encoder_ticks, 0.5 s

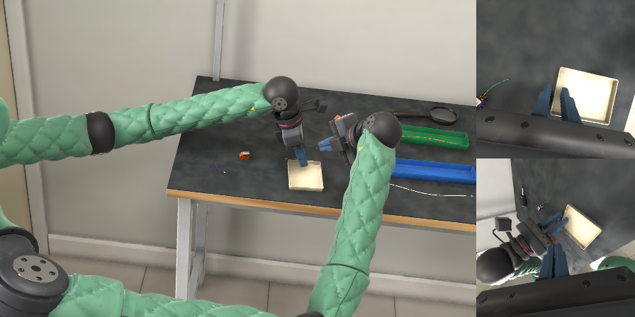R joints 66 32 -44 81 -80 84 -138, 925 -123 980, 2 75 -66, -1 -66 -75, 1. L joints 64 14 -50 80 -127 93 8, 954 -33 868, 28 -23 -93, -64 -77 0, 18. Torso joints 540. Camera -265 -1127 2112, 53 59 -61, 77 -63 7
2801,2412,1542,2969,1138,3003,481,1,2782,2210,1478,2959,601,3109,2142,18,540

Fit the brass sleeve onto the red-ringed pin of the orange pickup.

2801,2412,1542,2969,1138,3003,481,0,2797,2210,1486,2968,611,3130,2149,18,540
